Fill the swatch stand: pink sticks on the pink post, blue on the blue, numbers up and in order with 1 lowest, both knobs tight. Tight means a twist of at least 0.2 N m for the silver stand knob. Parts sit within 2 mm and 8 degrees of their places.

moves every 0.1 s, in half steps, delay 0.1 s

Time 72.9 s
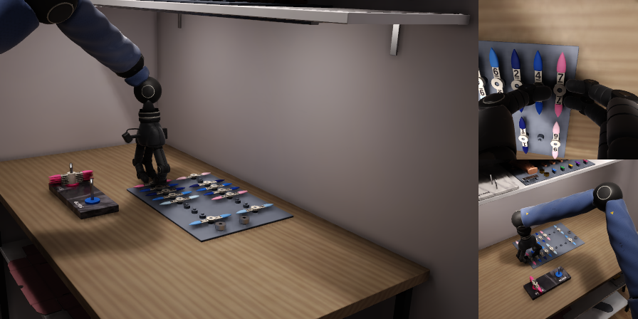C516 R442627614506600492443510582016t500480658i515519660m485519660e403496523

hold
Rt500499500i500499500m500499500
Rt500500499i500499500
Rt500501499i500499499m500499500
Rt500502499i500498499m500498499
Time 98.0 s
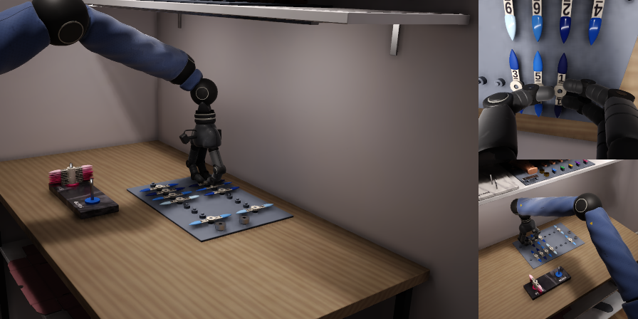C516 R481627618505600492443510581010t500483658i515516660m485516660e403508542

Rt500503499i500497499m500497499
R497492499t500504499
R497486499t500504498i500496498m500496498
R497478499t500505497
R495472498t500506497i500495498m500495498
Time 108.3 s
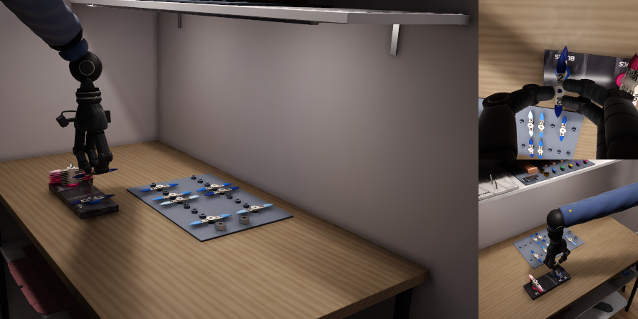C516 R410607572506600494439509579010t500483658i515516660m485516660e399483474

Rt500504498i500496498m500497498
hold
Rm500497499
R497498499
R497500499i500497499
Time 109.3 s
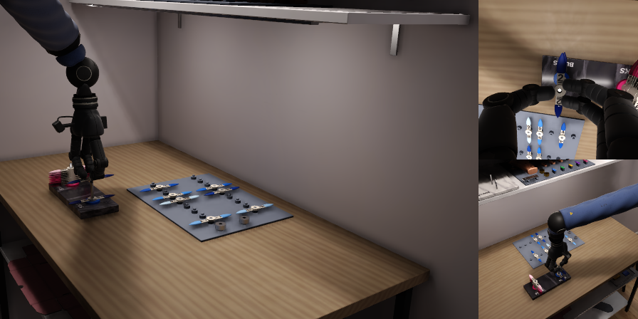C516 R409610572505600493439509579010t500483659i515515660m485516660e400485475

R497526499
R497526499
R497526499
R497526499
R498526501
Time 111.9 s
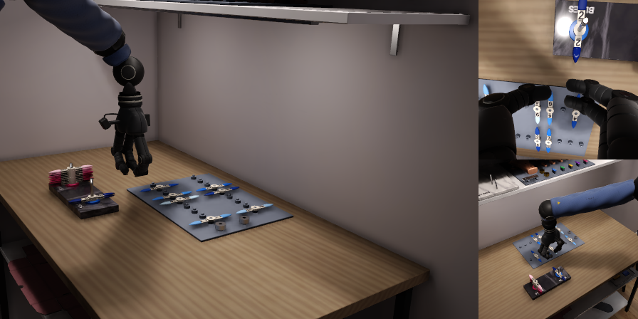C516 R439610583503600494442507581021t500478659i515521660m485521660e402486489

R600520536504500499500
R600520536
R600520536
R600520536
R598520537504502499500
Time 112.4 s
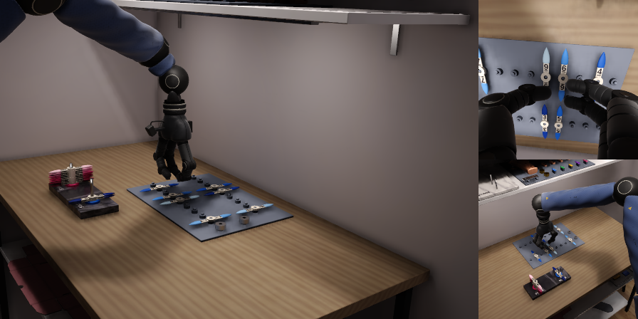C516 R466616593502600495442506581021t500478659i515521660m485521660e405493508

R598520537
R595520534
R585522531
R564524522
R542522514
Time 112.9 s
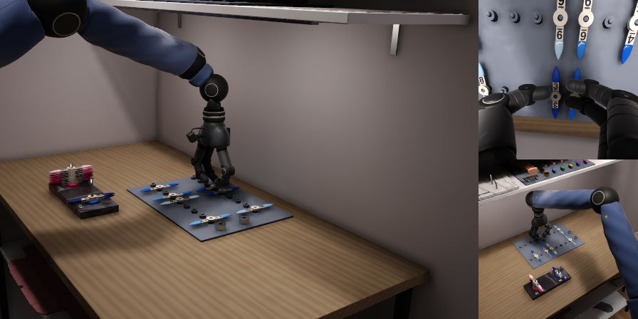C516 R490624602502600496443505582021t500478659i515521660m485521660e407505528

R519518505
R505512502
R497506499
hold
hold
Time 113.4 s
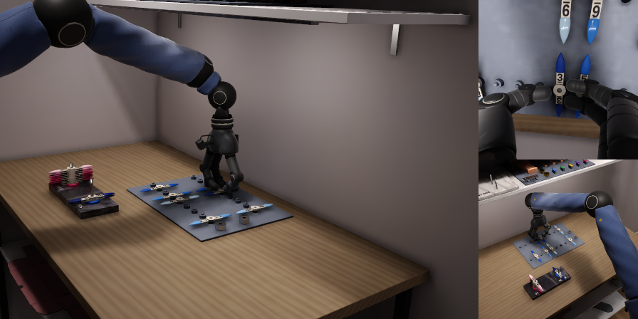C516 R492626603503600496442505582021t500478659i515521660m485521660e408508530

hold
R497500499500498500500t500506500i500495500m500495500
R497502499
R497500499500498500500i500495500m500495500
Rt500500499i500499499m500499499
R497496499t500501499i500498499m500498499
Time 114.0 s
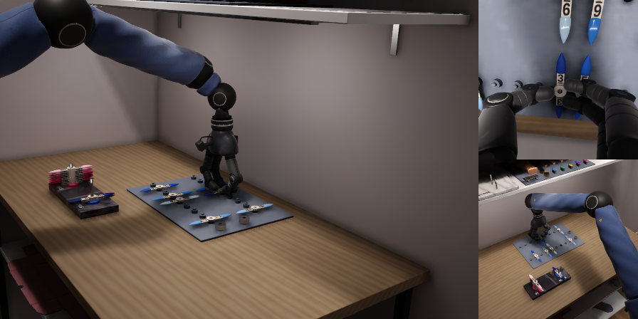C516 R492627603503600496441505581011t500483659i515516660m485516660e408508530

Rt500502499
Rt500503499i500498499m500498499
Rt500502499
R497492499i500498499
R497486499
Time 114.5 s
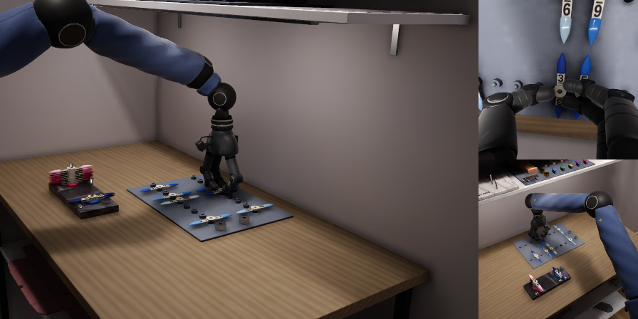C516 R492627603503600496441505581010t500483658i515516660m485516660e408508530

R497476499t500503499i500497499m500497499
R495470498
R482468492i500496499
R462468485t500505498m500496499
R434468474i500495498m500496498
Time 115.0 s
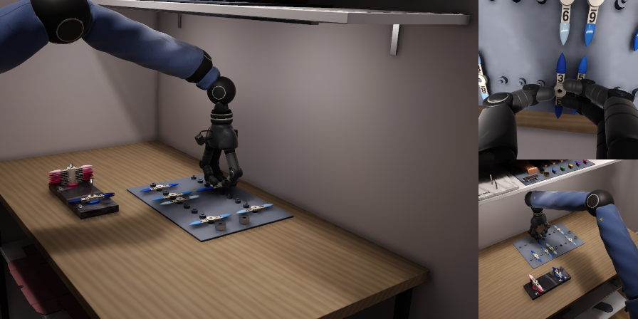C516 R490622602503600496441505581009t500483658i515516660m485515660e406503526

R411468464t500506497m500495498
R399468460
R394470460501498502500t500505497
R392472461m500496498
R392472461e491472433
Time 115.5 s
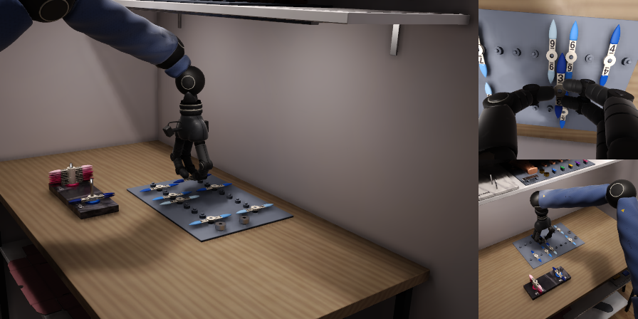C516 R466614593504600497441504580009t500484659i515516660m485515660e405492502

R394470460i500496498
R392468461499498503500
R394470460t500504498
R394472460
R394474460
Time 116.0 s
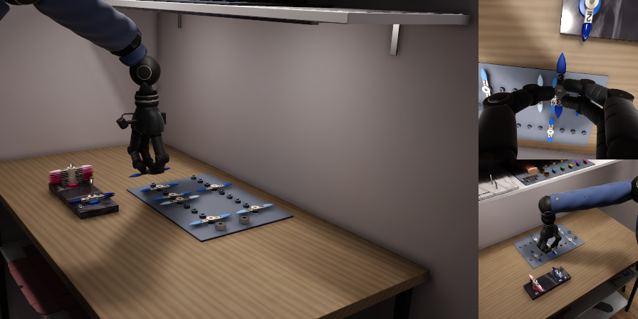C516 R439607583504600498440504580009t500483659i515516660m485515660e401486483

R392480461m500497498
R395492462497498503500
R403504465
R427514473499500503500
R452516482
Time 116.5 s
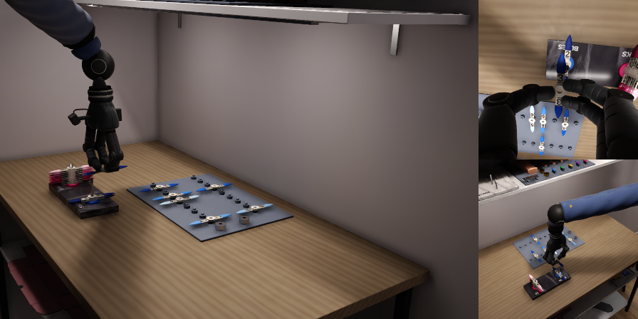C516 R414605573504600497439505579009t500484659i515516660m485515660e400485470

R475512491
hold
hold
hold
R497498499497500497500
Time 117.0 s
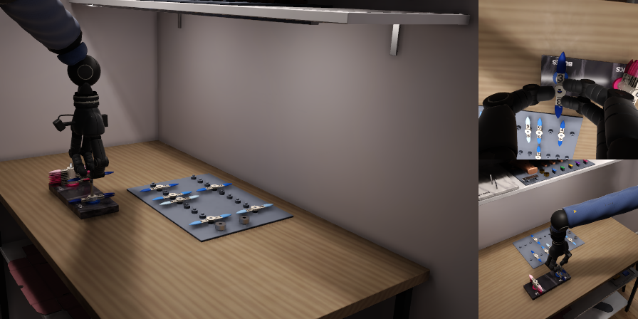C516 R409608571503600497439504579009t500484659i515516660m485515660e401486470

R496498500492500497500
R496500501
R498500501497500499500
R499504496
R499508496
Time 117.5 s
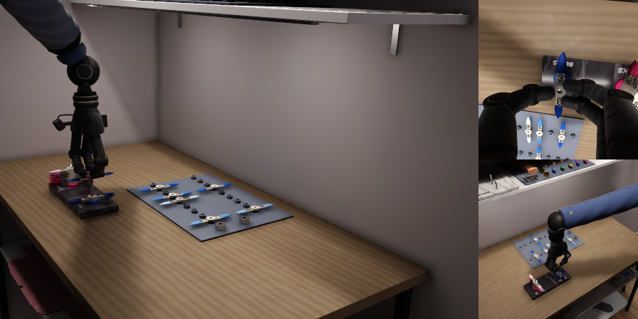C516 R409608572504600493439508579009t500484659i515516660m485515660e400484474

R497518499
R498526501
R497532499
R497532499
R497534499
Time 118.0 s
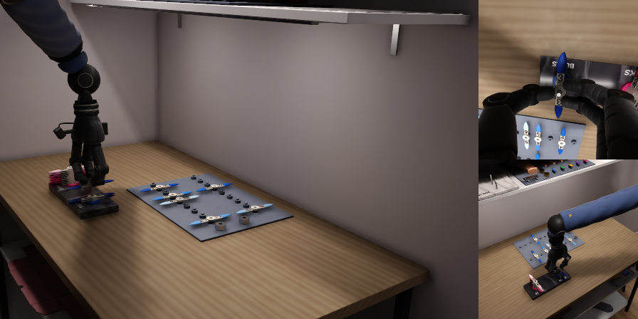C516 R409615571504600493439508579009t500483659i515516660m485515660e403488476

R497530499
R497518499
hold
hold
R497498499502502499500i500497499m500497499
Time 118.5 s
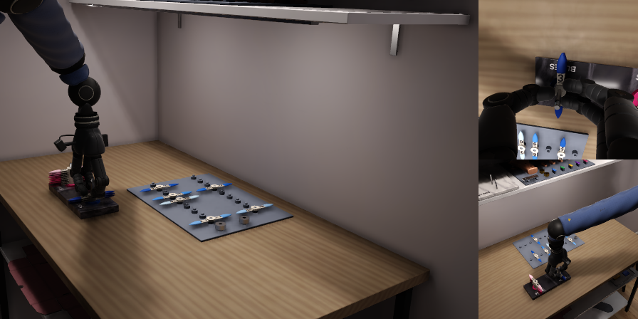C516 R409621571504600493439508579009t500484658i515516660m485515660e404490477

R497498499502504499500t500501500i500499500m500499500
R497498499500504500500t500499500i500501500m500501500
R498494501t500497500i500502500m500502500
R498478501t500496500i500504500m500504500
R497458499t500495500i500505500m500505500e486482492
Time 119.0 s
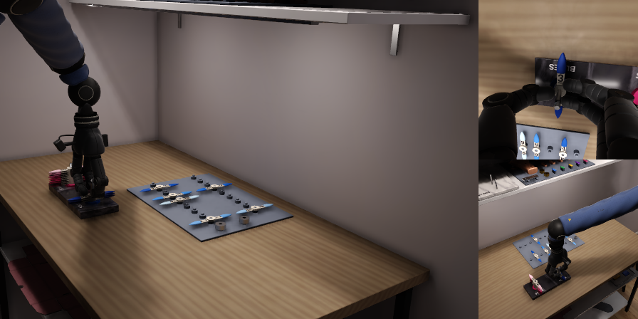C516 R409620572504600493441508580013t500481658i515518660m485517660e404490476

R497440497e479472489
R501432502m500503500
R520444518t500499500
R542464537
R560494556500502500500
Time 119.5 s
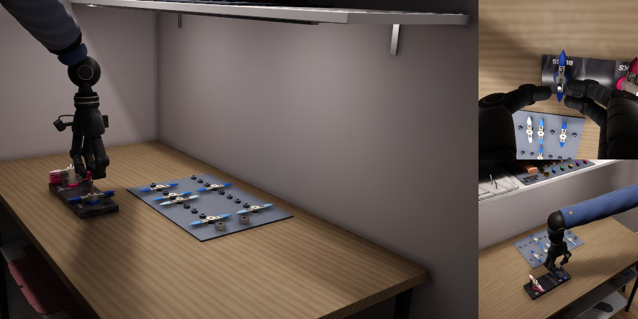C516 R414606575504600493441508580021t500478658i515521660m485521660e399483478

R570518565502502499500
R573532566
R572536564
R572538564504500499500
R572538564
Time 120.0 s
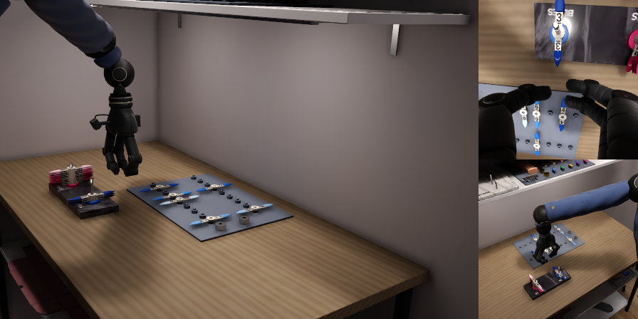C516 R433614593503600493442507581021t500478658i515521660m485521660e402487498

R569538561504502499500
R561536558
R546532542
R530524527
R513518512
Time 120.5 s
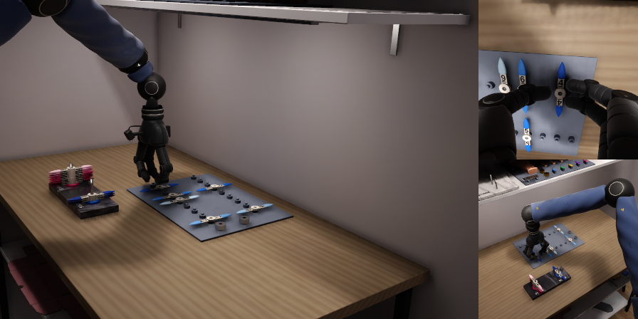C516 R447623605503600494443506582021t500478658i515521660m485521660e404494515

R503514503
hold
R497500499
hold
hold
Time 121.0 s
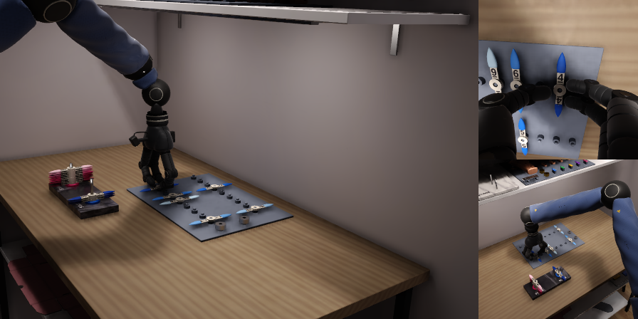C516 R448626606503600495443506582021t500478658i515521660m485521660e405495515

R497500499t500505500i500496500m500495500
R499502498500498500500i500495500
Rt500505500i500495500m500495500
Rt500500501i500499500m500499500
Rt500500499i500499499m500498499
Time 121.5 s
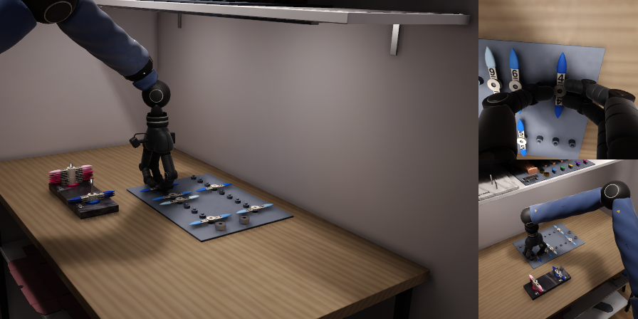C516 R448627606503600495442506581012t500482659i515517660m485517660e405496515

Rt500501499i500498499m500498499
Rt500503498i500497499m500497499
R497496499i500497499m500497499
R497492499t500503499i500497499m500497499
R497486499
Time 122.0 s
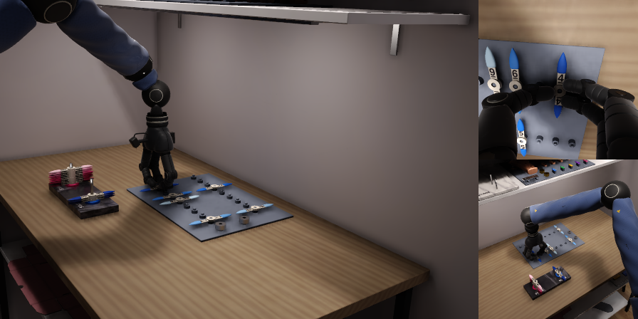C516 R448627606503600495442506581010t500483658i515516660m485515660e405496515

R497478499i500496499m500497499
R497470497t500504498
R487462488m500496498
R473456474i500496498
R451450457
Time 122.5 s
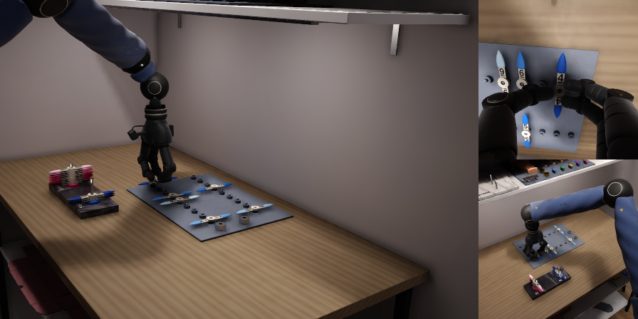C516 R445620604504600495442506581010t500483658i515516660m485515660e403492511

R434442442
R424438433500498500500
R420440433t500505498e484468420
R418454429498496501500i500495498m500495498
R415470426
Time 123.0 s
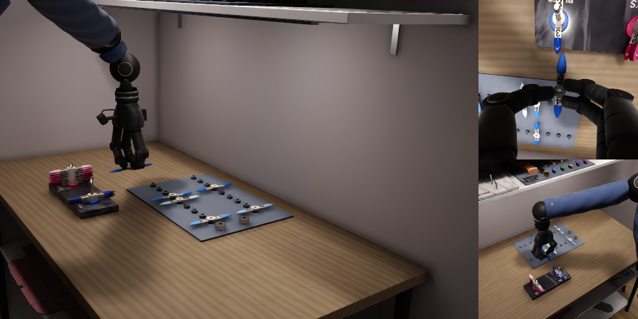C516 R427606588505600496440506580010t500483658i515516660m485515660e400483488

R415490426497498503500
R421504430497498503500i500496498m500496498
R438512445t500504498
R458516465m500497498
R478510483i500497498
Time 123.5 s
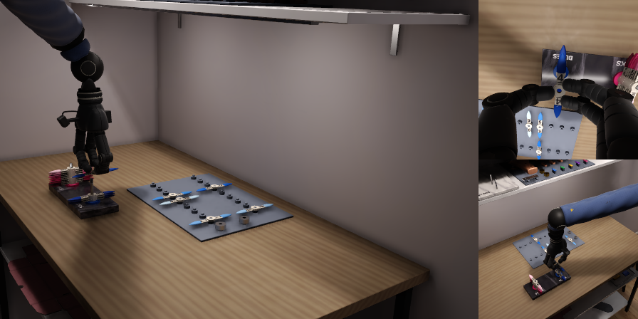C516 R410608572504600495439506579010t500483659i515515660m485515660e400485472

R491502495t500502499i500498499m500498499
hold
hold
R497500499t500503498
R497502499
R497506499
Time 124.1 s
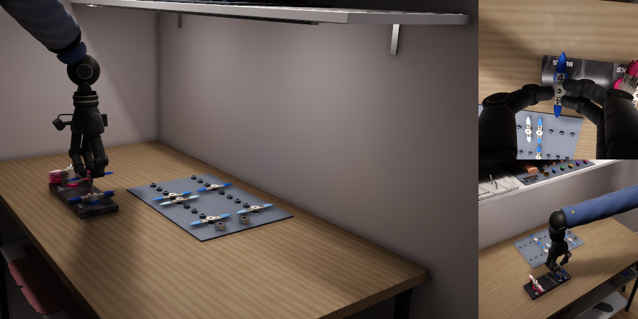C516 R409608572503600495439506579010t500483659i515515660m485515660e400485472

R497508499
R497516499
R497524499
R499528498
R499530498
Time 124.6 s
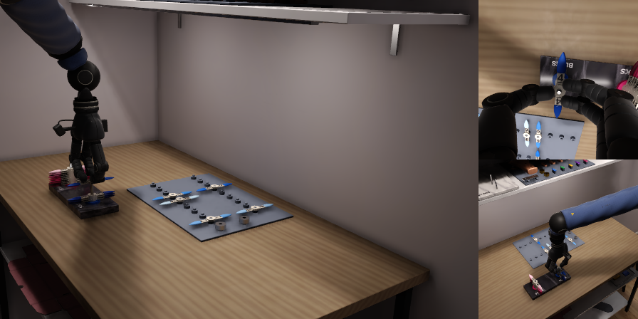C516 R409614572503600495439506579009t500483658i515515660m485515660e402488473

R497528499
R498526501
R497514499502500499500
R497504499
hold
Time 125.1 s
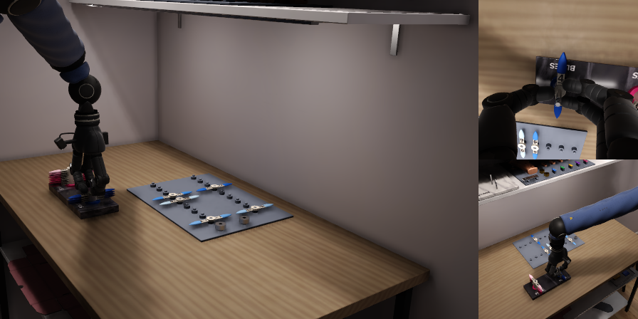C516 R409620572504600495439506579009t500483658i515515660m485515660e405491474

Ri500497499m500497499
Rt500502499i500498499m500498499
R497498499500502500500t500501500i500499500m500499500
R497496499500506500500t500499500i500501500m500501500
Rt500498500i500503500m500503500
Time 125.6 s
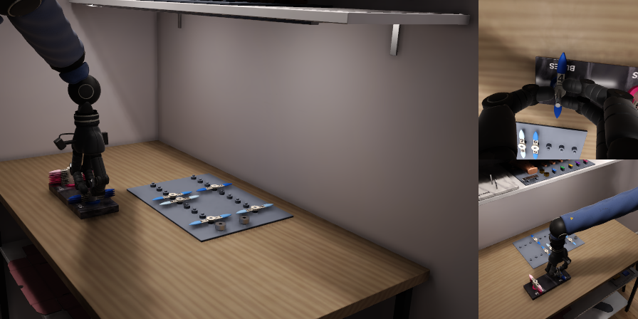C516 R409620572503600495441506580009t500483658i515515660m485515660e405491474

R498494501t500496500i500504500m500504500
R497476499t500495500i500506500m500506500
R497454499i500504500
R500434500
R508430503
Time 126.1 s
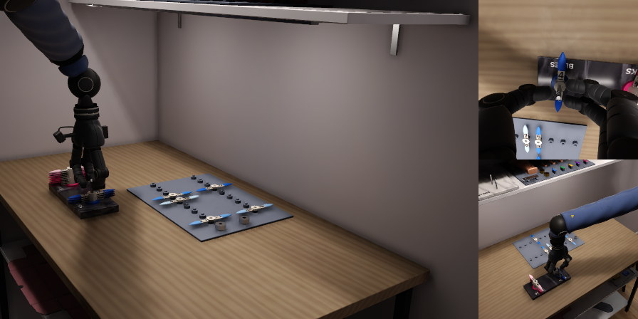C516 R410610572503600496441506581021t500478658i515521660m485521660e402488472

R540452521
R575486539
R595518546
R598532548
R597536546
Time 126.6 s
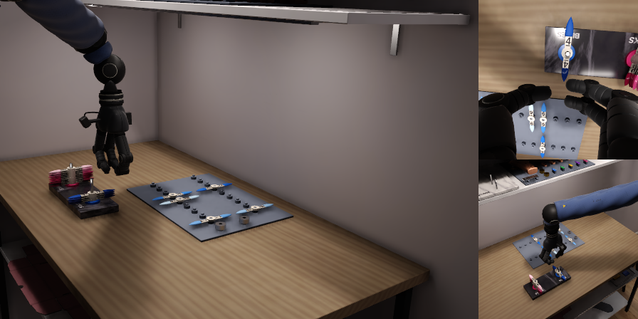C516 R431611583502600495441506581021t500478658i515521660m485521660e402487483

R595536546e515524576
R595536546
R598532548501502497500
R601522549
R601512551
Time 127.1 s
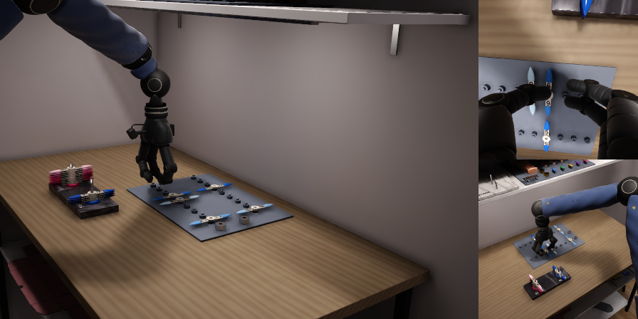C516 R454619594502600494442506581021t500478658i515521660m485521660e405493505

R601504551
R601502551
R599506549
R592510543
R571516533
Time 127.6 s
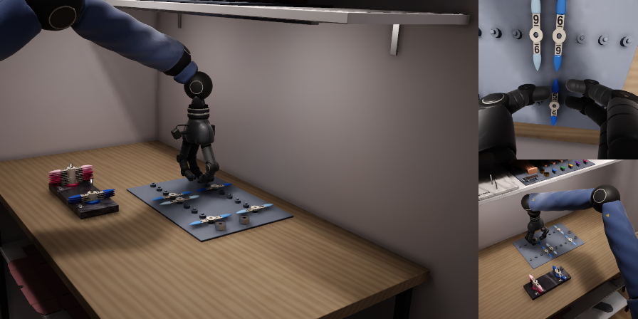C516 R480621607502600494442505581021t500478658i515521660m485521660e404502529

R545518521
R521518509
R505514502
hold
R497500499501500497500
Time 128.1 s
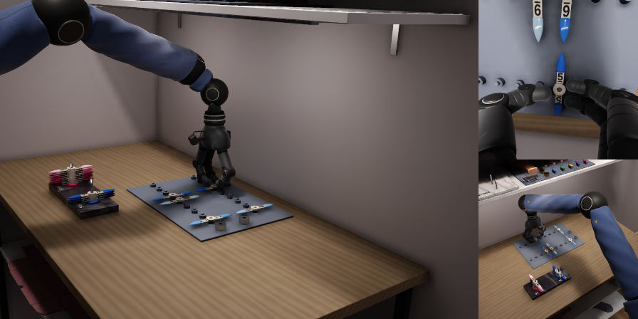C516 R487626611503600495442506581021t500478658i515521660m485521660e405508536

hold
hold
R497500499t500505501i500495500m500495500
R497502497t500506501
Ri500495500m500495500
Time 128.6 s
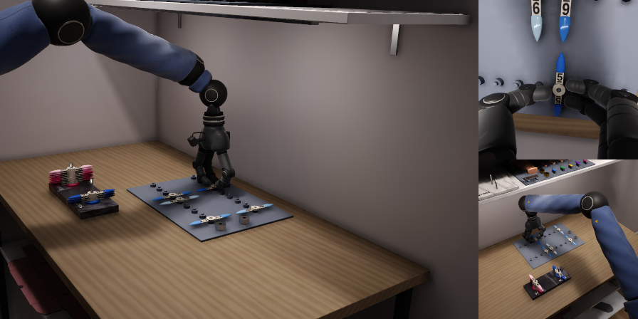C516 R486627610503600495442506581013t500482659i515517660m485517660e405508535

Rt500500499i500499499m500499499
R497496499t500502498i500498499m500498499
Ri500497499m500498499
Rt500503499i500497499m500497499
Rt500503499i500497499
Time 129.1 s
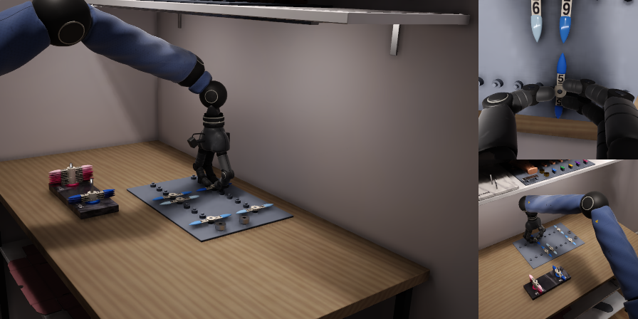C516 R486627610503600495442506581009t500483658i515515660m485515660e406508535

R499490498m500497499
R499486498
R497478499t500504498i500497499m500496499
R495472498
R482468492t500505497i500496498
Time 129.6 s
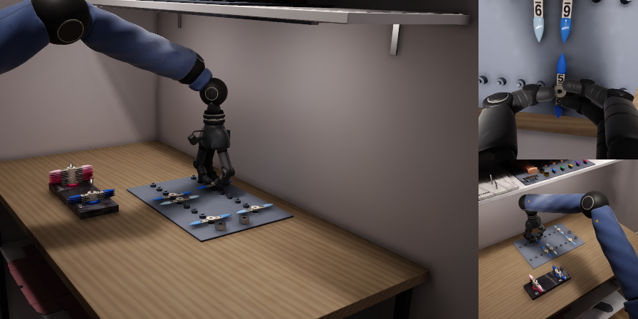C516 R486623610504600495442506581009t500483658i515515660m485515660e405506535

R465466482t500505498
R438466468t500503499i500497499m500497499
R417468457
R404470452t500503498
R401470451
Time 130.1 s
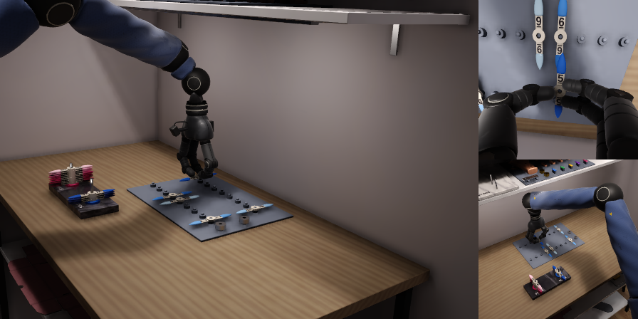C516 R470616602504600496442506581009t500483659i515515660m485515660e404495517

R399470451499498503500
R399472449i500498499m500498499
R399472449499498503500
R399470449e489476433
R399470451499498503500e489478438
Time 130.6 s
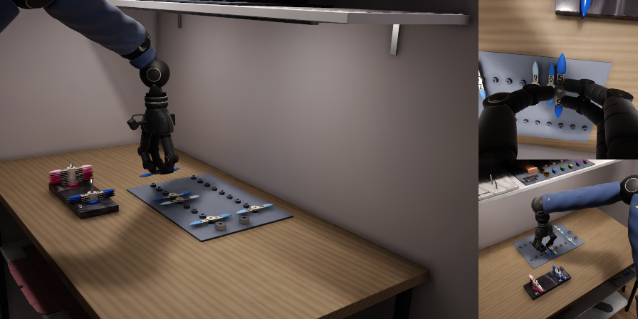C516 R445610589505600496441506580009t500483659i515515660m485515660e402487494

R399470451
R401474449
R401478449497498503500
R402490452
R408504457
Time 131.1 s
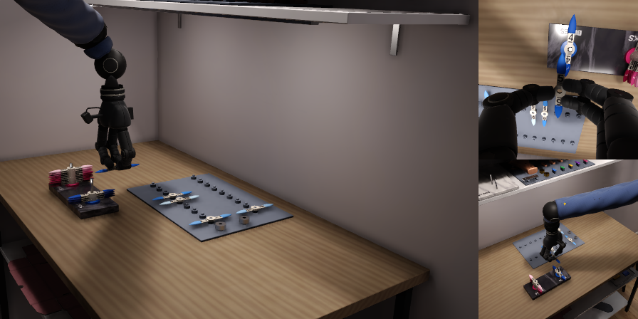C516 R417604575504600496439506579009t500483658i515515660m485515660e399484476

R431516467
R455518479
R477512490
R490502497500500500500t500502499i500499500
hold
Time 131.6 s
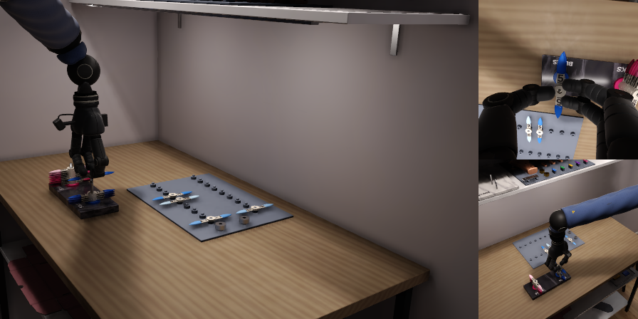C516 R409608572504600495439506579009t500483659i515515660m485515660e400485471

Rm500499499
hold
R497498497496510500500
R495498498493518498500
R496498500495514498500
R497500499
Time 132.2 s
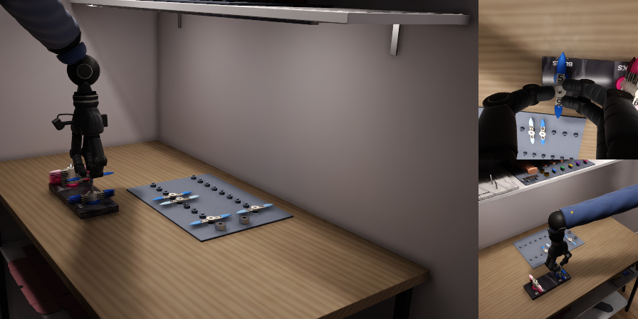C516 R409608572504600492446509584009t500484659i515515660m485515660e400484475

R499502498
R499508498
R497514499
R497522499
R497524499
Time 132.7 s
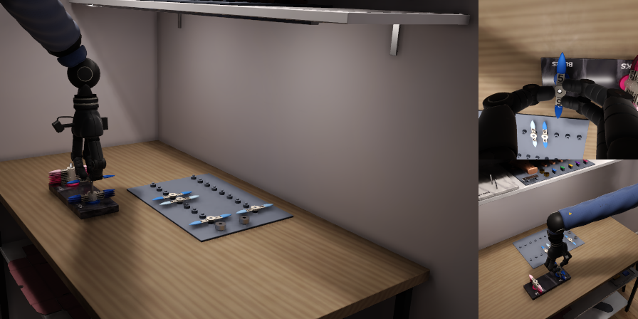C516 R409611571504600492446509584009t500484659i515515660m485515660e401486476

R497526499
R497532499t500503499i500498499m500498500
R497534499i500498499m500497499
R497514499
Ri500497499
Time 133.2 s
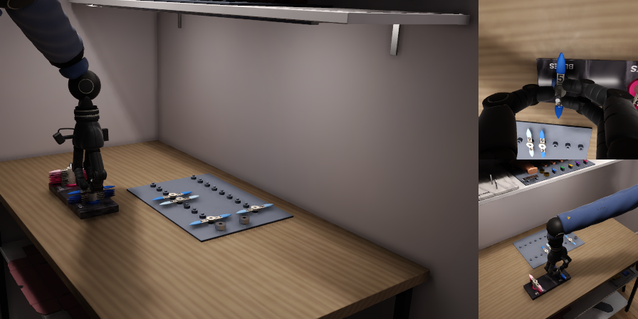C516 R409618571504600491446509584009t500483658i515515660m485515660e403489477

hold
Ri500498499
R497498499t500502499m500498499
R497498499500498500500t500501500i500499500m500499500
R497496499500494500500t500499500i500501500m500501500
Rt500498500i500503500m500503500
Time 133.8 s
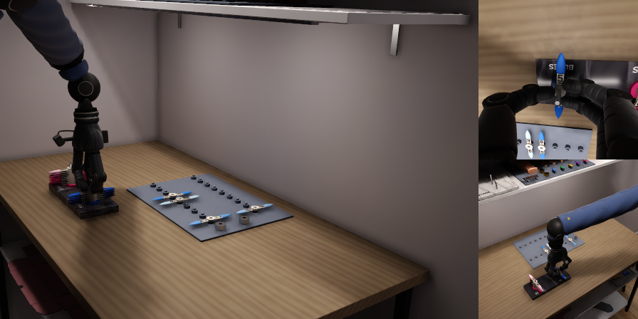C516 R409618571504600492445509583009t500483658i515515660m485515660e403489477

R497494499t500496500i500504500m500504500
R497480499t500495500i500506500m500505500
R497460499
R500442500
R508436503t500499500
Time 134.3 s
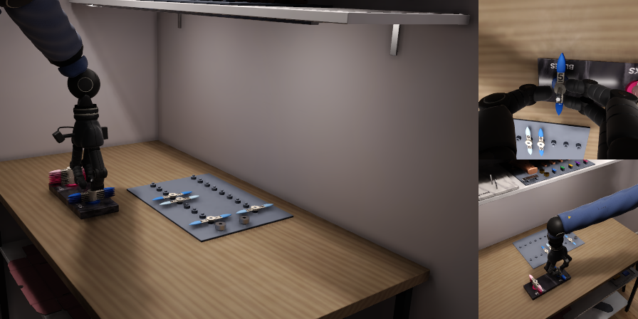C516 R409613571504600492444509582020t500478658i515521660m485520660e401486475

R536456514
R568482527
R588510534
R593526535499498498500
R590534532
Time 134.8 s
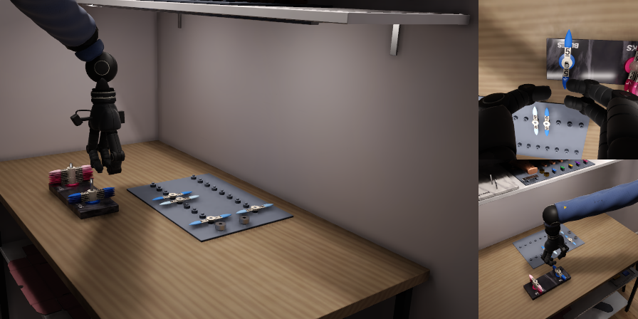C516 R424608578504600491444509582021t500477658i515521660m485521660e401485484

R588534532501498497500
R588536532e516526558
R588536532
R583536532503498497500
R576534528
